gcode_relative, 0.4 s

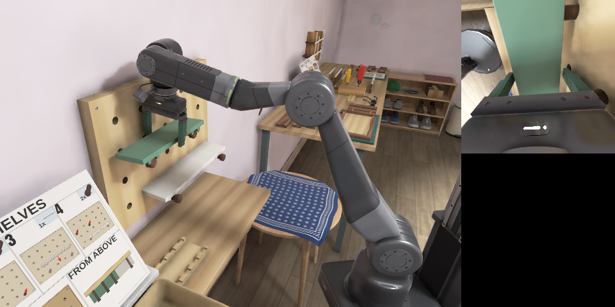R 623 -284 361, 8 -5 -100, 84 -54 9, 101. Base. Camera 544 546 743, -12 -87 -47, -99 12 2

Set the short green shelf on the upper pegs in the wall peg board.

G91 G1 X-5.0 Y2.8 Z16.7 A-6.6 B-10.0 C1.0 S101.5
